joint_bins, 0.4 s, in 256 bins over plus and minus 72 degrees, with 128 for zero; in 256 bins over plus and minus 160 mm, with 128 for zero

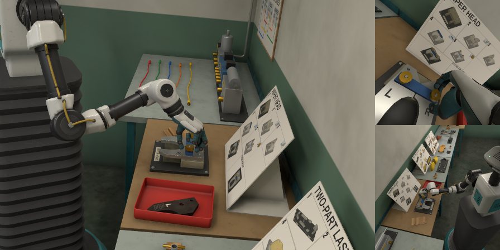R joints 1 26 110 4 -80 38, 435 -396 78, -1 -1 -100, 86 -51 -1, 37, tips 15 21 124, 24 72 125, 6 72 125, -10 41 63, -21 39 58. Torso joints 435. Base. Camera -197 -1526 764, 43 80 -42, 89 -44 9

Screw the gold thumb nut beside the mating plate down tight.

122 160 124 197 154 64 88 128 133 128 128 124 128 128 124 128 128 128 130 128 128 129 128 128 128 128
